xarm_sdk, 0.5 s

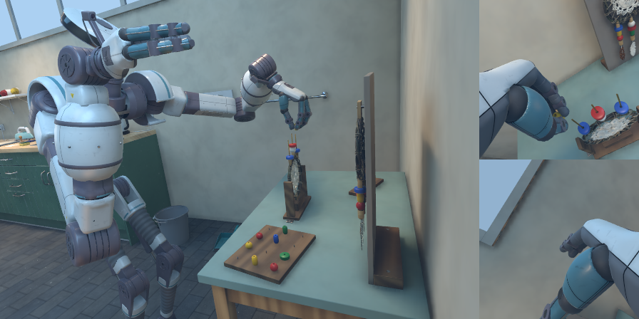R 739 -226 596, 73 68 3, 68 -72 -9, 119, tips 21 -14 152, 30 130 154, 6 130 155. L 679 360 319, 0 0 -100, -99 -16 0, 3, tips 22 -47 153, 33 -67 154, 9 -73 154. Base. Camera 1161 -660 501, -58 77 -25, 81 57 -13
right.set_servo_cartesian([739.5, -226.0, 595.8, -70.9, -84.7, -65.9])
right.set_gripper_position(850)
right.move_thumb(21.3, -13.6, 151.9)
right.move_index(30.0, 129.6, 153.6)
right.move_middle(5.7, 130.3, 154.5)
left.set_servo_cartesian([679.5, 360.3, 318.9, 179.9, 0.1, -80.7])
left.set_gripper_position(22)
left.move_thumb(21.7, -46.7, 153.3)
left.move_index(33.4, -67.1, 154.1)
left.move_middle(8.9, -73.1, 154.4)
base.move(0.0, 0.0, 0.0)

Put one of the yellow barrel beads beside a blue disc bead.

right.set_servo_cartesian([739.4, -225.8, 595.8, -70.9, -84.7, -65.9])
right.move_thumb(21.2, -13.5, 151.9)
right.move_index(30.0, 129.5, 153.6)
right.move_middle(5.7, 130.2, 154.5)
left.set_servo_cartesian([679.0, 351.9, 316.5, 180.0, 0.1, -80.2])
left.set_gripper_position(0)
left.move_thumb(22.6, -57.1, 149.6)
left.move_index(32.5, -63.7, 152.9)
left.move_middle(8.4, -64.4, 150.6)
base.move(-0.1, 0.0, 0.0)
